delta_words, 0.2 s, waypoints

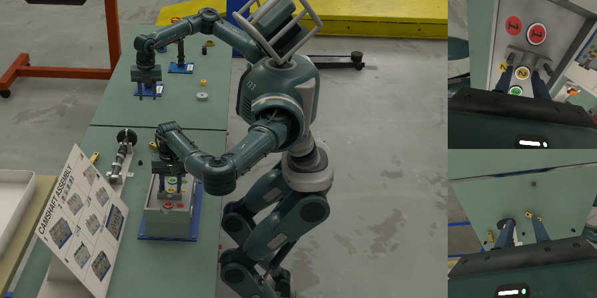R -264 1038 1929, 0 100 0, 100 0 9, 38. L -145 1122 1477, 0 100 0, -100 0 -4, 39. Base. Camera 1229, 1 55 84, 100 -2 0

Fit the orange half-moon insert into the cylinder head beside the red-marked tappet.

R near 1 tipnear 1 cw 1 L left 1 up 16 away 2 tipaway 0 close 15 B500500500
